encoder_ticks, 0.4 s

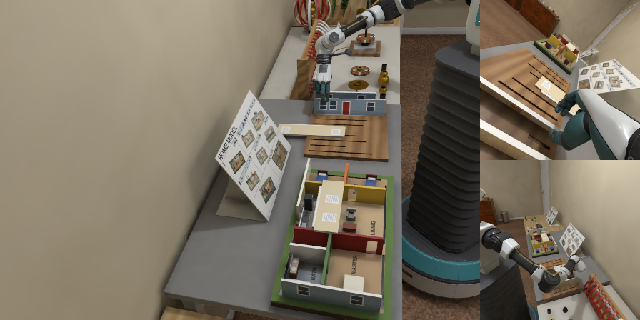R joints -9 62 89 102 -55 -64, 380 -452 98, 9 10 -99, 67 73 13, 34, tips 15 22 125, 24 71 126, 6 72 125, -10 40 66, -22 39 60. Torso joints 449. Base. Camera 1386 828 1078, -31 -72 -62, -87 48 -12
1944,2755,3062,3206,1428,1318,34,15,22,125,24,71,126,6,72,125,-10,40,66,-22,39,60,449,0,0,2048

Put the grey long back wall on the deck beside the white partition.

1956,2729,3046,3184,1417,1309,34,15,22,125,23,71,126,6,72,125,-10,40,66,-22,39,60,449,0,0,2048
